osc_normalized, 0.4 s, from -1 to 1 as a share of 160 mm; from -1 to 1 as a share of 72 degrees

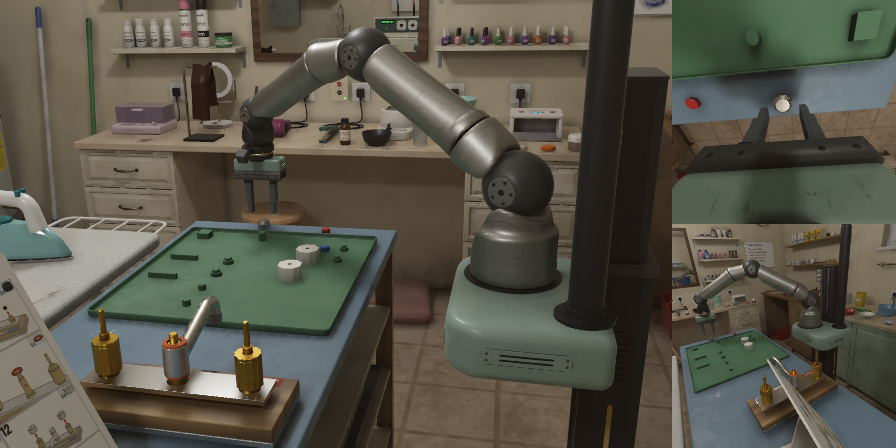R 615 -322 50, 0 0 -100, 100 2 0, 44. Base. Camera 48 1176 538, 24 -92 -32, -97 -24 -3

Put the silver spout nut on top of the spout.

[-0.009, 0.004, -0.160, 0.000, 0.000, 0.000, 0.21, 0.000, 0.000, 0.000]
